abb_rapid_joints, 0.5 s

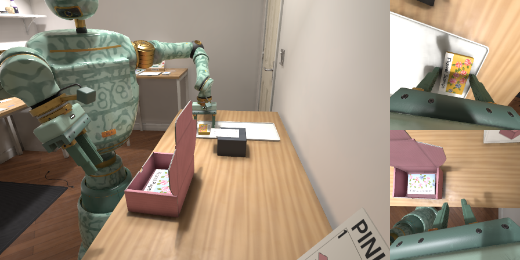R joints 89 42 -69 88 116 -99 23, 584 -196 211, 24 30 -92, 78 -62 0, 30. L joints 75 94 -98 130 93 -78 17, 288 409 23, 1 0 -100, -71 -71 0, 72. Torso joints 332. Base. Camera 1058 -317 474, -69 60 -40, 66 75 -3
T_ROB_R: MoveAbsJ [88.6,42.4,-69.3,88.5,116.3,-98.9,22.8], vmax, fine, tool0;
T_ROB_R: g_MoveTo 29.5;
T_ROB_L: MoveAbsJ [74.8,94.4,-97.8,130.2,92.6,-77.7,16.9], vmax, fine, tool0;
T_ROB_L: g_MoveTo 71.9;
Set_torso [331.7];
Set_base [0.0,0.0,0.0];

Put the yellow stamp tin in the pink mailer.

T_ROB_L: MoveAbsJ [74.4,94.4,-98.2,130.2,91.3,-76.7,16.8], vmax, fine, tool0;
T_ROB_L: g_MoveTo 59.9;
